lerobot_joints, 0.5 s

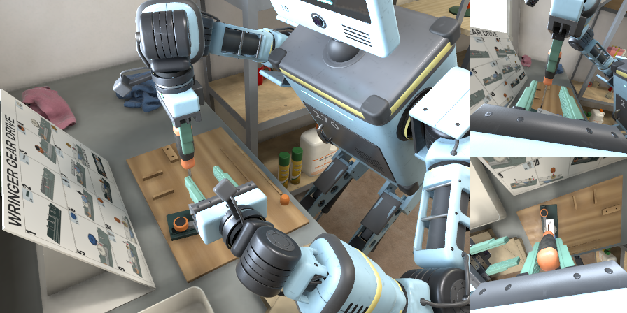R joints 147 5 -81 63 106 -109 -108, 551 -11 1048, 0 0 -100, -17 -99 0, 29. L joints 96 35 -40 89 133 -65 -56, 562 80 1025, -9 -99 -7, -100 9 -1, 44. Torso joints 282. Base. Camera 766 516 1466, -41 -66 -64, -83 56 -4
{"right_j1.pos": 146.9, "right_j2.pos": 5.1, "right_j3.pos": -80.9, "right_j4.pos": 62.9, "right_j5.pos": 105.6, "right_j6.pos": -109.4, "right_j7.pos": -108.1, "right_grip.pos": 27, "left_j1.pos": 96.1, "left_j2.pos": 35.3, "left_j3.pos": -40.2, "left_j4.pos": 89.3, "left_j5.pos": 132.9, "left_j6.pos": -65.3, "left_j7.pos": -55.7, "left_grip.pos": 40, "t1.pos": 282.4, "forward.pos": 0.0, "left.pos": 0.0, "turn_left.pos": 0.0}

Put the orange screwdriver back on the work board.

{"right_j1.pos": 147.4, "right_j2.pos": 5.3, "right_j3.pos": -82.5, "right_j4.pos": 63.1, "right_j5.pos": 106.2, "right_j6.pos": -108.1, "right_j7.pos": -112.1, "right_grip.pos": 1, "left_j1.pos": 97.3, "left_j2.pos": 28.1, "left_j3.pos": -44.7, "left_j4.pos": 91.0, "left_j5.pos": 126.6, "left_j6.pos": -57.6, "left_j7.pos": -52.1, "left_grip.pos": 40, "t1.pos": 282.7, "forward.pos": -0.1, "left.pos": 0.2, "turn_left.pos": 0.0}
